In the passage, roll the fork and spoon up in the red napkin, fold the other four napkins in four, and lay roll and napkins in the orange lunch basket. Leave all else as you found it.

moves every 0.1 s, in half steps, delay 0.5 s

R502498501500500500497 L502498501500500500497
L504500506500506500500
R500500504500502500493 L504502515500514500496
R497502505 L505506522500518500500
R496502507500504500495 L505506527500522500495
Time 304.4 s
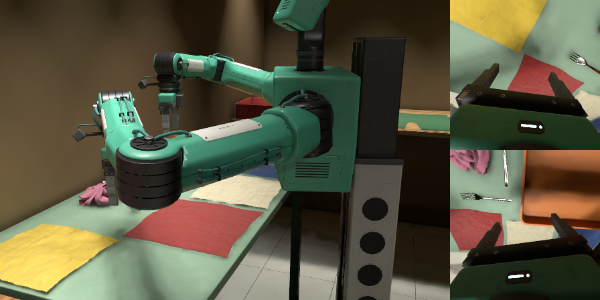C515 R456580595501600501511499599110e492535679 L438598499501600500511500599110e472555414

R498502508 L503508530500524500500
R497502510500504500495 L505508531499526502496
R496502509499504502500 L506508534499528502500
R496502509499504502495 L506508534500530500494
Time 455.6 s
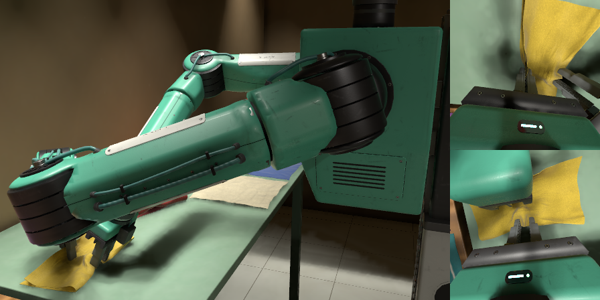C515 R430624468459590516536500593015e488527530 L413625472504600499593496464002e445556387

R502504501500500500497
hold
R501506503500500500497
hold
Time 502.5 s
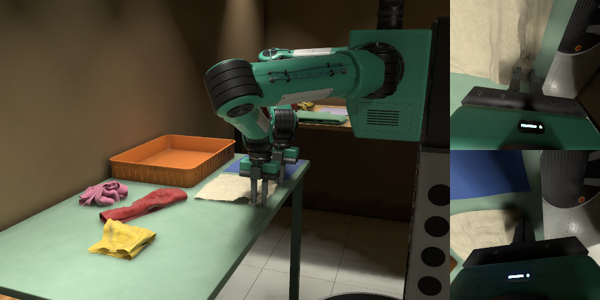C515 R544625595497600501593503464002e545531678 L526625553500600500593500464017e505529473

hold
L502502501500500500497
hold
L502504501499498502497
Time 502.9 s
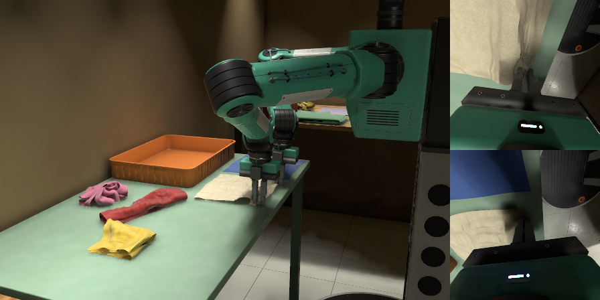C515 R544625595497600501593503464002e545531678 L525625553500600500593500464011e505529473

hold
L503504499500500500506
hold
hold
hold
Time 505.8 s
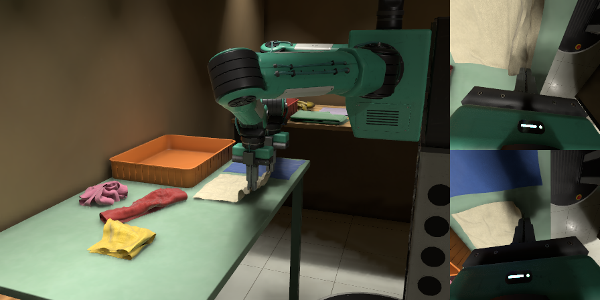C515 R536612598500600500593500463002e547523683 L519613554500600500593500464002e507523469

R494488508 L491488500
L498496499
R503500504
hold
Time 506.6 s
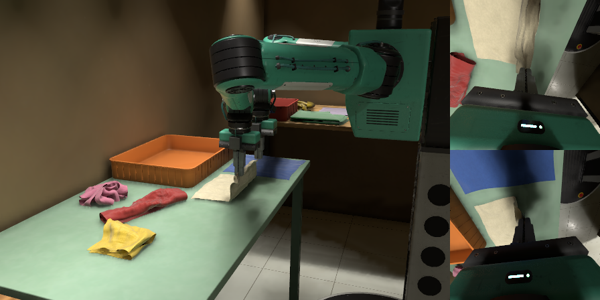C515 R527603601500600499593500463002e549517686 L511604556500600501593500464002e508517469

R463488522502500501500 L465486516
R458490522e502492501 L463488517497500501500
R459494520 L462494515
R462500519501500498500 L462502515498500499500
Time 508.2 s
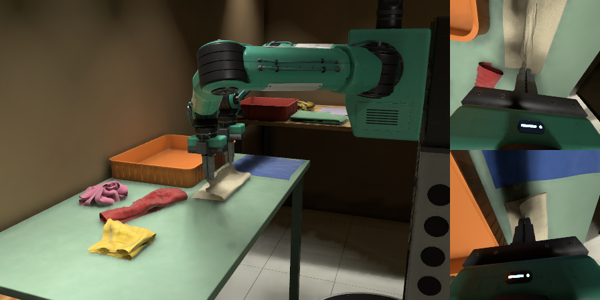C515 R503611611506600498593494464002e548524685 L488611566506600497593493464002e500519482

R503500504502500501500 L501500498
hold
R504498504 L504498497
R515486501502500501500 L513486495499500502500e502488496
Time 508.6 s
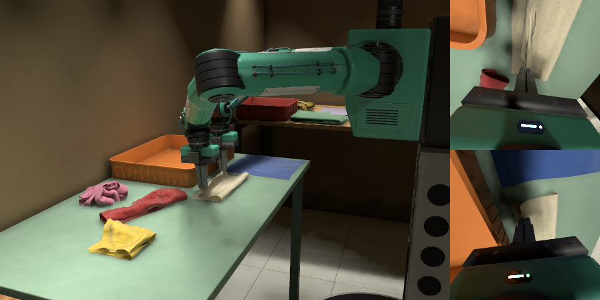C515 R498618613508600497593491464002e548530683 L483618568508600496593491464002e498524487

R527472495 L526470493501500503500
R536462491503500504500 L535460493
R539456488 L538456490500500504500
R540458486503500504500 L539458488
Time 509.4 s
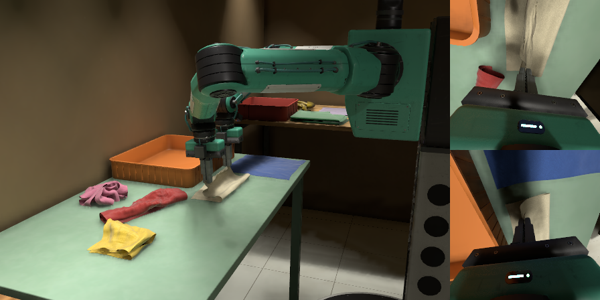C515 R503612611506600498593493464002e548527685 L488612566507600497593493464002e499521485

R548478484502500505500e500474496 L546476483502502505500
R550482485 L549482482
R553488484502500501500 L551490483499500502500
R554490482 L554492482
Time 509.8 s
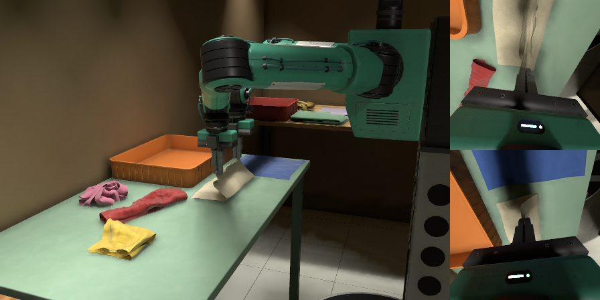C515 R510605609504600499593496464002e549520687 L495605564503600498593497464002e502518478

R559494480500500500500 L557494479500500500500
R562496479 L560496478
R559498480 L559496480
R550498485 L551498483
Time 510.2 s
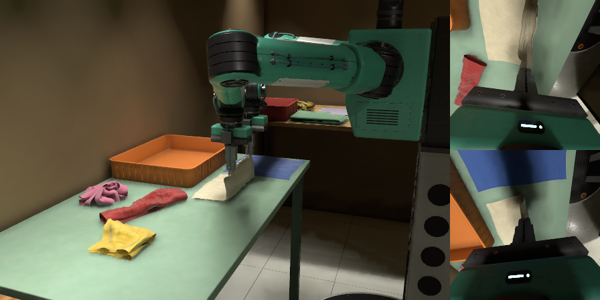C515 R521600604500600500593500464002e550515687 L506600559500600500593500463002e506514473

R539498488 L540498486
R523498494 L523498494
hold
hold
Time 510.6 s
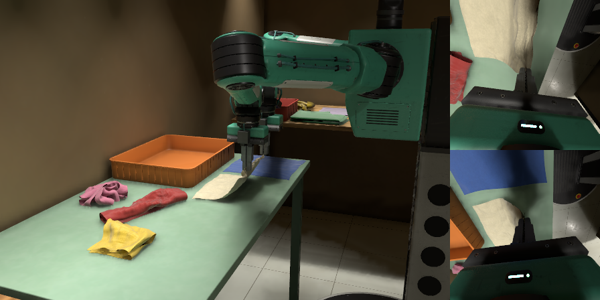C515 R533599599500600501593501464002e549514685 L518599555500600500593500463002e508515468

hold
hold
R515498496e498494495 L511498496
R529496492 L519496494
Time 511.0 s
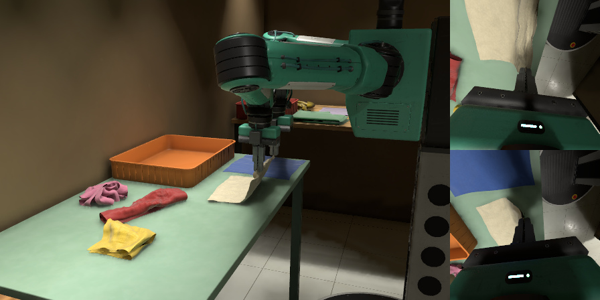C515 R540599597500600501593501464002e548514683 L525599552500600500593500463002e510516466

R536494486 L524494492
R536494486 L527494491
R534496490498500499500 L524496492
R527496491 L518498495e501496498
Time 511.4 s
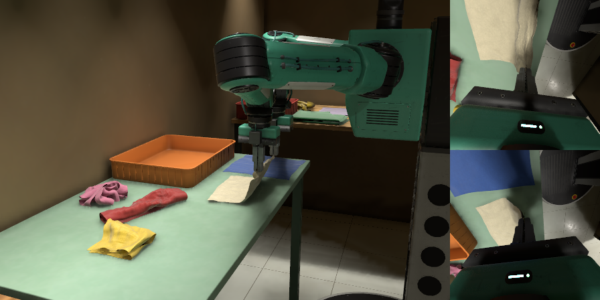C515 R540599597500600501593500464002e548514683 L525599552500600500593500463002e510516466

R517498497 L510498498e500494500
R507498499
R502498501
hold
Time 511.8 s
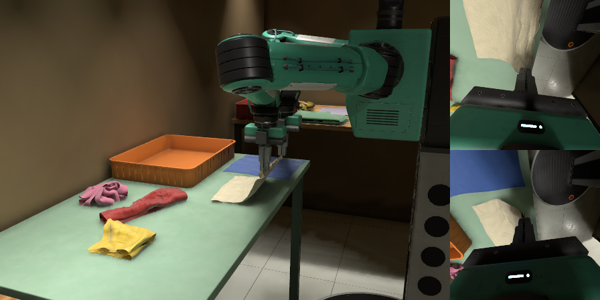C515 R547598594500600501593500464002e547513681 L529598550500600500593500463002e511517464

hold
hold
R490500506498500495500 L494502504496500494500
R476502513495500487500 L484508510494500486500
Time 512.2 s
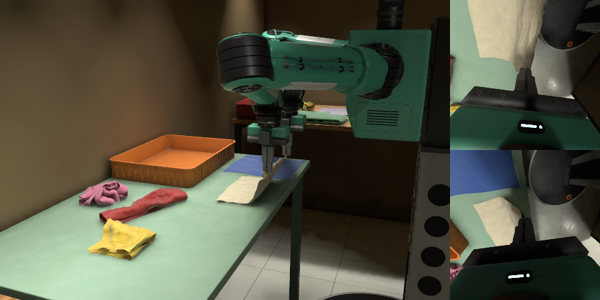C515 R549598593500600500593500464002e547513680 L531598550500600500593500463002e511516464

R467504517492500480500 L477510515494500481500
R464506518490500479500 L475512514493500479500
R463506517493500479500 L473512514491498478500
R464506518493500479500 L471512513493498479500
R465506516492500480500 L471514513492500480500
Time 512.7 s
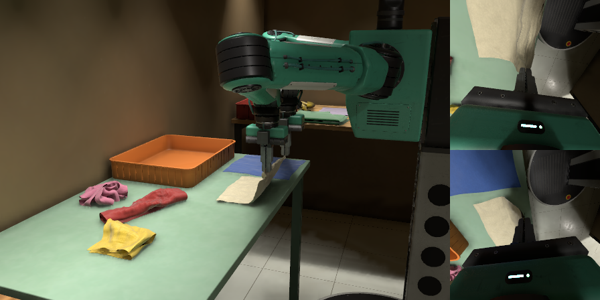C515 R548598594503600499593497464002e547514681 L530599550503600498593496464002e511516465

R468510515494500481500 L474514512492500480500
R468514515493500483500 L476516513493500483500
R468518515493500483500 L477518511495500484500e482506531
R470520516495500484500 L477518511495500484500e482512536
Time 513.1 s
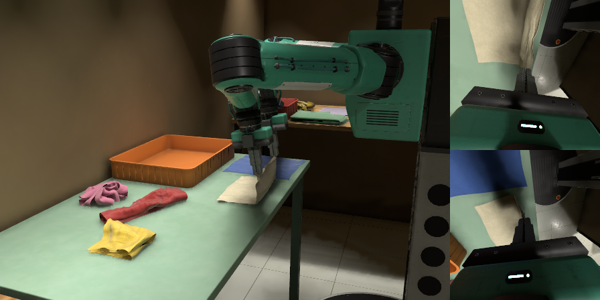C515 R539600597519598493591480464002e550520687 L524602553519598492591479465002e507517470

R471524513495500484500 L475518510494500486500e483514534
R473526514495500484500 L477520511494500486500
R473526514494500486500 L477522511494500486500
R474528512494500486500 L479524510495500484500
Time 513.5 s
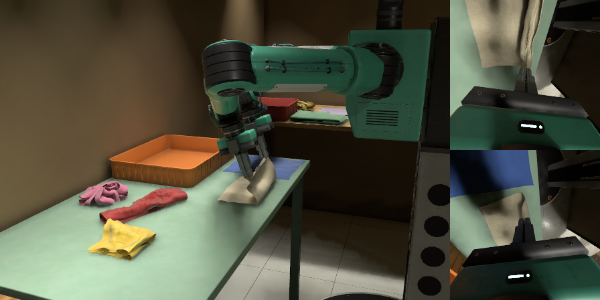C515 R532603600533594487587465466002e551526689 L517606556533594487587465466002e503519476

R474528512495500484500 L482524509493502483500
R474534512495500484500 L480528508493500483500
R477536511495500484500 L480530508494500486500
R482532509495500487500 L486528506494500486500
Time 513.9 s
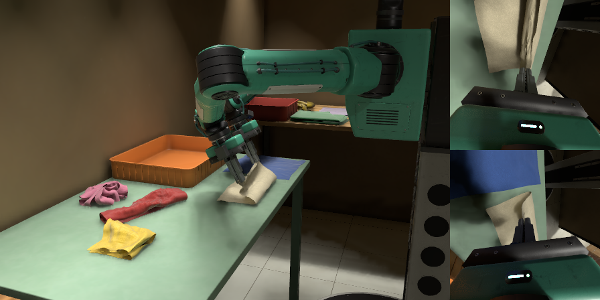C515 R525608603544588483582453468002e550534687 L512610558544588483582453468002e500522483

R487526509496500489500 L491520505495500488500
R493514505 L496510503
hold
R504498502
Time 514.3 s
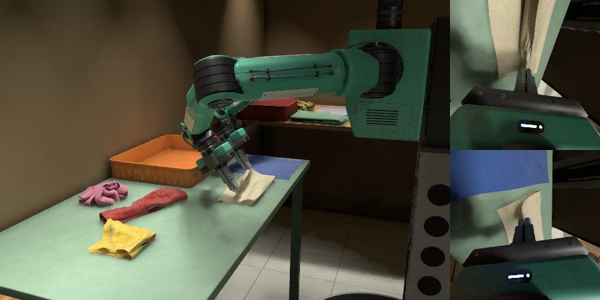C515 R519615606555581479575441470002e549542683 L507617560555581479576441471002e497528491

hold
hold
R498504504 L498504504
R493508505 L496508504500502500500
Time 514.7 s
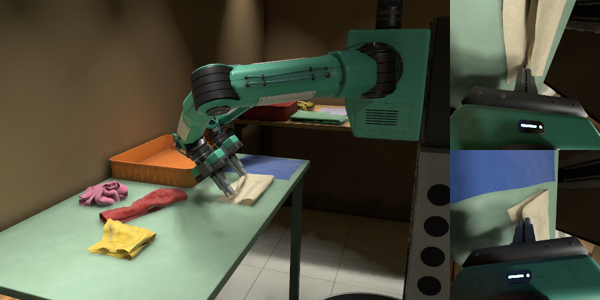C515 R516620607560577477571436472002e548548679 L505621561560576477571436473002e496532496

R493510505 L497508505
R495508506 L497506505
R498504504
hold
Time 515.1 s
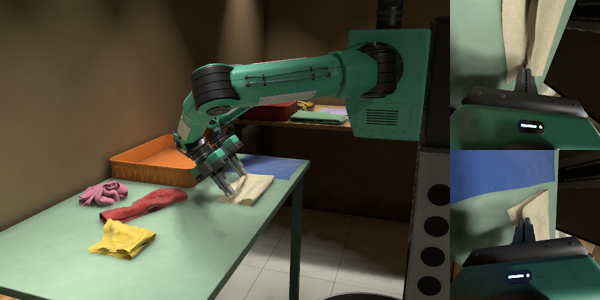C515 R516620607560577477571436472002e548548679 L505621561560577477572436473002e496532496

L503498499
hold
R502498501500500500506 L502498501500500500506
R504498502 L503498499
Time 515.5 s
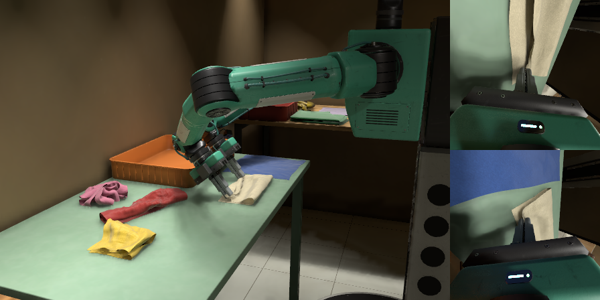C515 R514622608560577477571436472002e548549678 L504622562560577477571436472002e495534498

R506496501500498500508 L505496498500500500506
R507496499 L507494499e498492504
R507496499500500500504e498496499 L507496499500500500504
R507494499 L506494501
R504496500 L504496500
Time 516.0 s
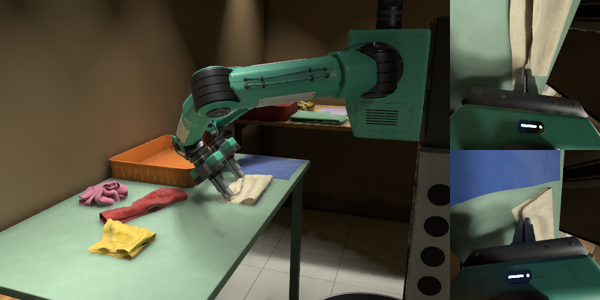C515 R514622608560577477571436472004e548549677 L503623562560577477571436472006e495534498

R502492501499500502500 L499492502501500503500
R496486503500500504500 L493488505502500505500
R491482505502500510500 L485482508502500510500
R488478505505500513500 L480478508503500513500
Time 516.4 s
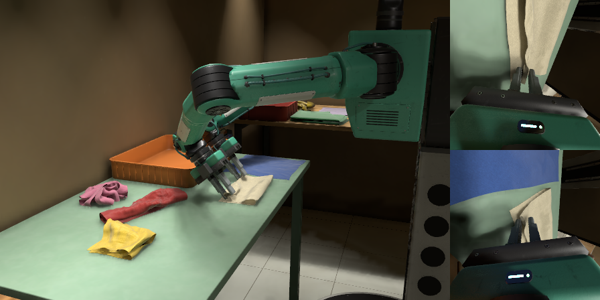C515 R515622608560577477571436472016e548548678 L504622562560577477571436472016e495533498

R491474505506500514500 L483476507505500513500
R494470504505500516500 L490474506507500517500
R496466503507500521500 L494466504509500522500
R501460503509500527509 L496460503511500528509
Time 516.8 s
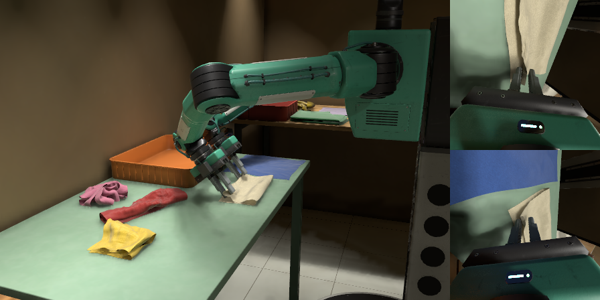C515 R515620607559577477572437472016e548547678 L504621562559578477572437471016e495532497

R504456502511500532500 L496454504513500533500
R504454502512500535500 L496452503513500533500e515456465
R502460501512500530500 L496458503510500529500e512464475
R502468501509500522500 L498466504508500524500
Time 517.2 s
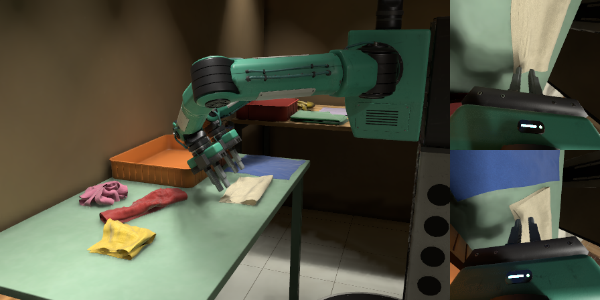C515 R512615608550584480579446470016e548541681 L500616563550584480578446469016e496527495

R502482501505500512500 L499480502
hold
L502500501500500500500
hold
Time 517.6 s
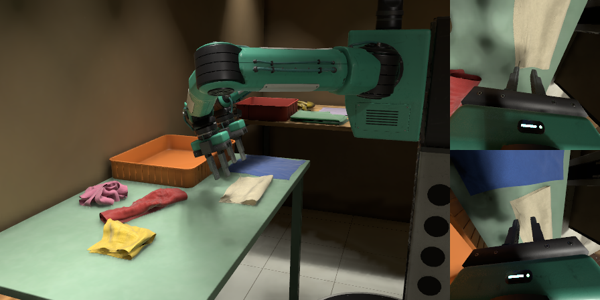C515 R512608608533593487587464467025e549529686 L499608564533594487587465466025e499519486

R504498502 L504498500500498500500
R511498510499500502500 L505500498499492502500
R516500521 L505502498498484504500
R520500528501500503500 L506504496497478505500
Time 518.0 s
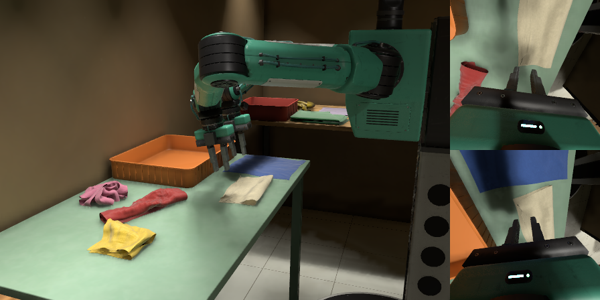C515 R512603609520598493591479465025e550523687 L498603564520598492591479464025e501516483

R521500530503500504500 L509504495497474505500
R524498532 L510504494497472505500
R526498533500500504500e521490530 L509504495497472505504
R525500535500502504500 L509506495496470507500
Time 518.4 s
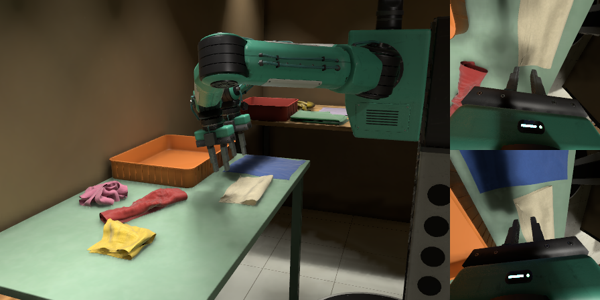C515 R512603609519598492591479465025e550523688 L498603564519598493592480467025e501516482

R526500537501502503500 L510506494496468507500e502496496
R528500538503500504500 L510506494497466505500e503496495
R528500538502500505505 L509504495497466505500
R529500541 L510506494497466505500
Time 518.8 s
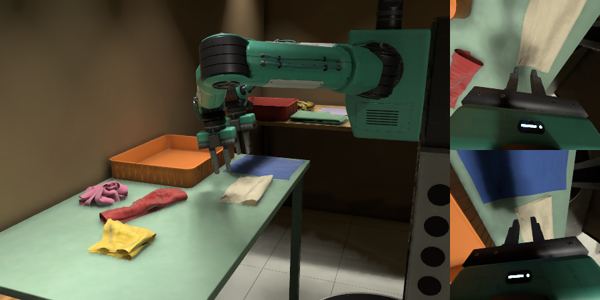C515 R517603615517598493592481465025e554522694 L499604563517598494597483485025e502516480

R529500541501500503500 L510506494499466506500
R529500541503500504500 L511508492499466506500
R529500541502500505500 L511508492499464506505
R531500542502500505500 L510508494499464506500
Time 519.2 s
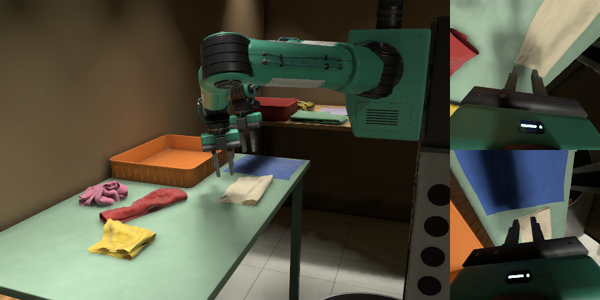C515 R522603623514599494592484464025e560520701 L501606562513599496599487509029e502515479

R530500544503500504500e536492531 L512510495500466504500e502502496
R531500542503500504500e535492528 L512510495500466504500
R531502542503500504500e537494529 L510510494500466504500
R531502542501500503500 L511512492500466504500
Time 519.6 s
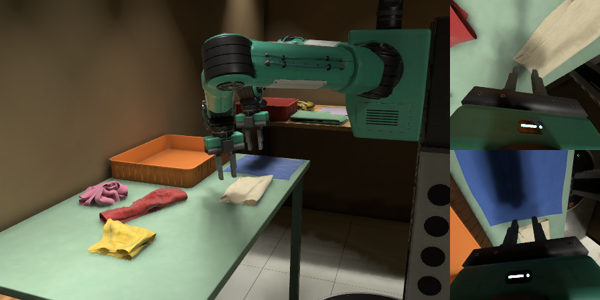C515 R528603631511599495592488464030e567519709 L502608560510599497594492534029e503517476

R530500544501500503500 L512512493501468503500
R535502546502500505500 L512516493501466503500
R536504549502500505500 L513520495501464503500
R537506552503500504500 L514524494503462504500
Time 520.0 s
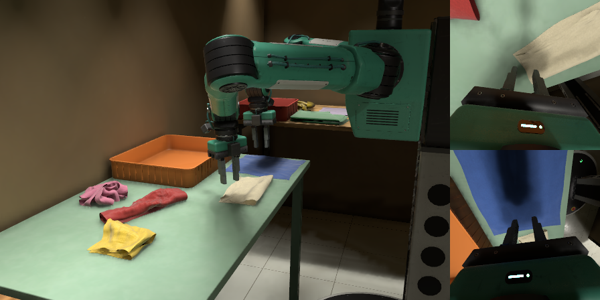C515 R534604640508600496593491464030e575517717 L504610559507600499582495557034e504517475

R537506552503500504500 L514526494503462504500
R536506549503500504500 L514526494504466502500
R533504545503500504500e558498527 L512524493502468501500
R528504538503500504500e548498519 L512520495502474501500
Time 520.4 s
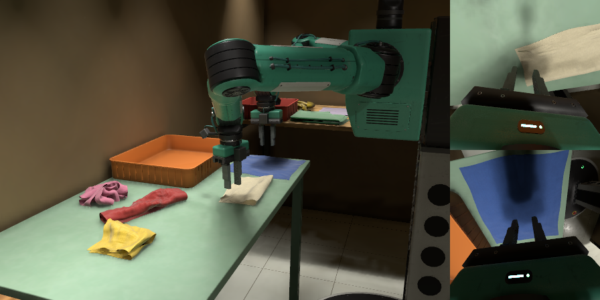C515 R540604648506600497593494464030e586517724 L506613557505600500567497574034e505519473

R522502529e536500513 L508516497502480501500e498508499
R513502515 L505508498e498500499
L503500499500496500500e497496501
hold
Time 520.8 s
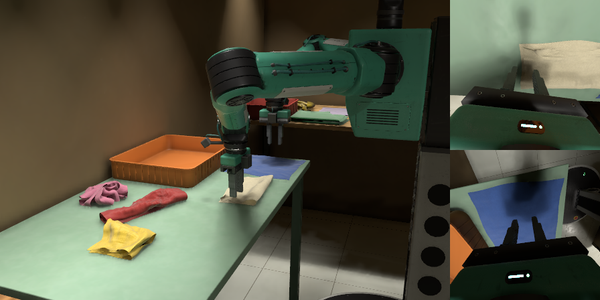C515 R547606659502600498593497464030e599518731 L509618556502600502544497590034e506524470

hold
R503498499
hold
hold
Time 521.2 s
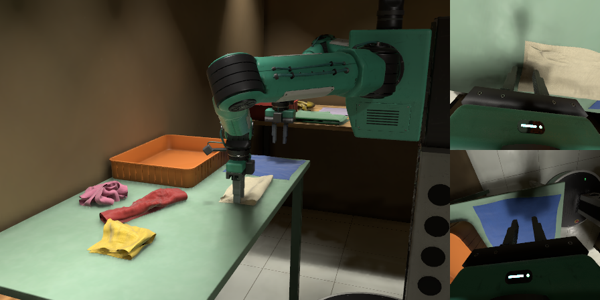C515 R553607667500600499593500463030e608518734 L511623555501600504527496596034e507526470

R501498498
hold
hold
hold
L501500498
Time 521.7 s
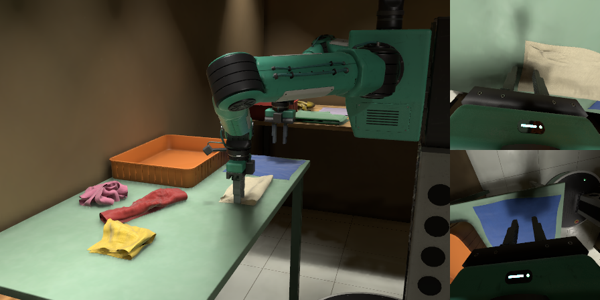C515 R553607667500600500593499463030e608518734 L511623555501600504527496596034e507526470

L501502498
L503504499
L502504501
L502504501
L502504501
L503504499
L501504498
L501504498
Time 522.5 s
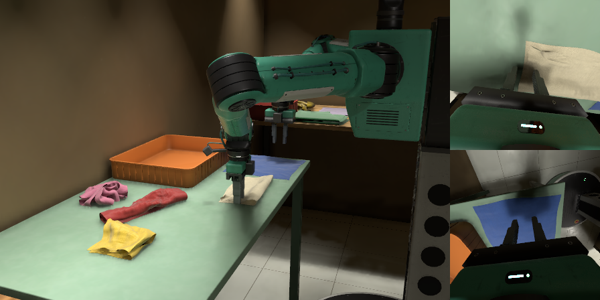C515 R553607667500600500593499463030e607518734 L511623555501600504527496596034e507526470

L502504501
L504504502502500501496
L503504504
L504504506
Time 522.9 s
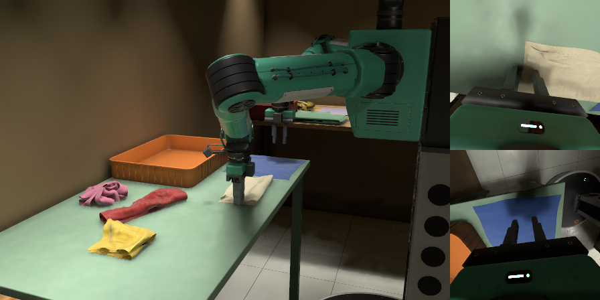C515 R553607667500600500593499463030e607518734 L511624555502600504527496596034e506527471

L505504509
L505502512
L505502512
L506502510501500498496
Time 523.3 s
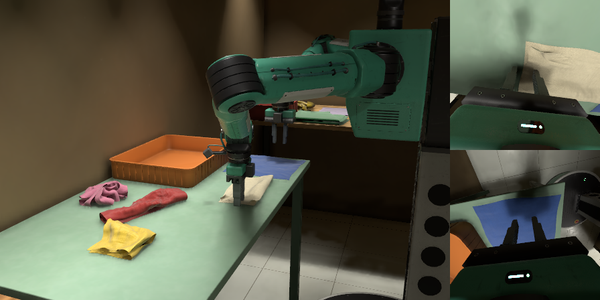C515 R553607667500600500593500463030e607518734 L511625555501600504527496596034e506527471

L505502509
L505502509502500501496
L504502506
L504502504500500500496
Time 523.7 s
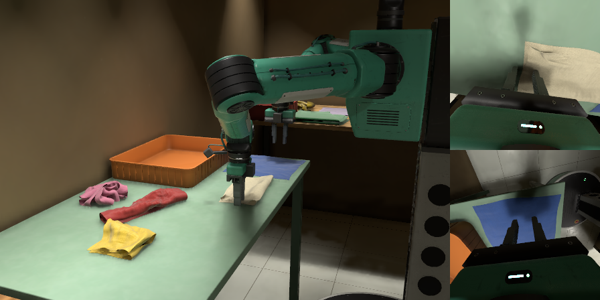C515 R553607666500600500593499463030e607518734 L511625556501600504527496596030e506527472

L504502504
L503504504500500500496
hold
L501504498500500500496
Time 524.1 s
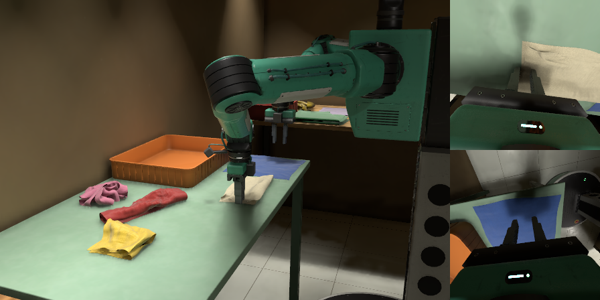C515 R553607667500600500593499463030e607518734 L511625558501600504527495596022e505528473

hold
L501504498500500500497
hold
L502504496500500500497
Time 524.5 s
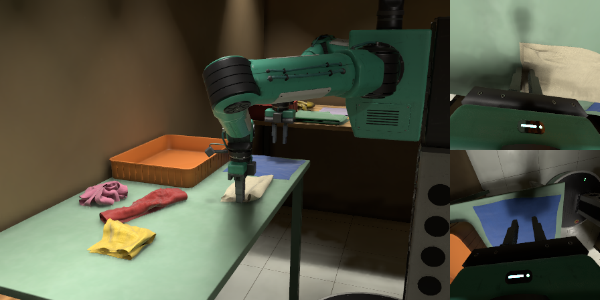C515 R553607667500600500593499463030e607518734 L512625559501600504527495596015e504528474

hold
L501504498500500500497
hold
hold
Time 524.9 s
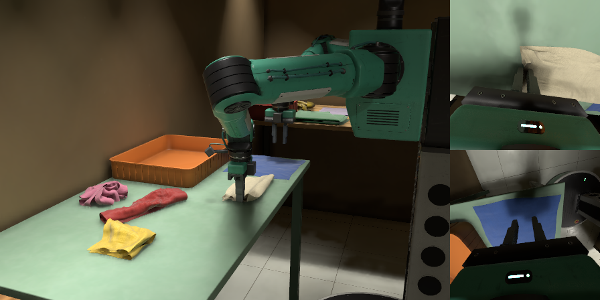C515 R553607667500600500593500463030e607518734 L512625559501600505527495596009e504528474

hold
hold
L502504496497500501505
hold
